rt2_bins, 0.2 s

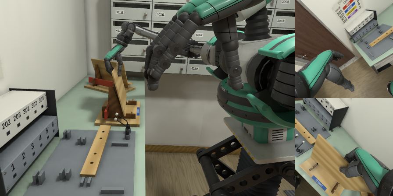R 532 -332 203, -24 1 -97, 93 29 -23, 1, tips 16 38 124, 22 56 126, 4 53 126, -12 49 122, -28 51 109. L 316 344 355, -1 0 -100, -100 -1 1, 96, tips 15 12 123, 21 -106 124, 4 -106 125, -13 -107 122, -28 -104 102. Base. Camera 382 631 423, 0 -95 -32, -100 -2 5

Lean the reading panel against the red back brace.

0 129 128 120 126 131 125 255 128 128 128 128 128 128 128 128 128 128 128 128 128 128 128 128 128 128 128 128 128 0 128 128 128 128 128 128 128 128 128 128 128 128 128 128 128 128 128 128
